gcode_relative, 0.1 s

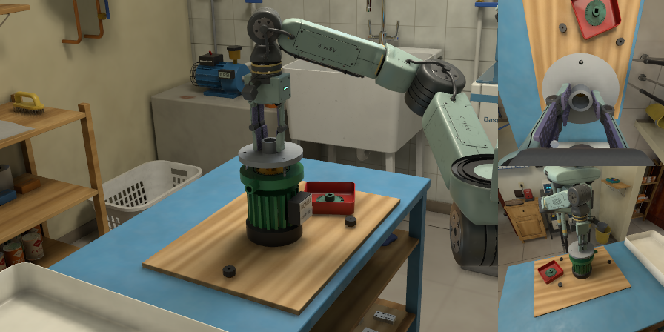R 695 -204 235, 0 0 -100, -99 11 0, 35. Base. Camera 170 943 676, 42 -83 -37, -90 -43 -6

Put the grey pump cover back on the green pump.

G91 G1 X-0.4 Y0.0 Z-2.4 A0.0 B0.0 C0.0 S0.4
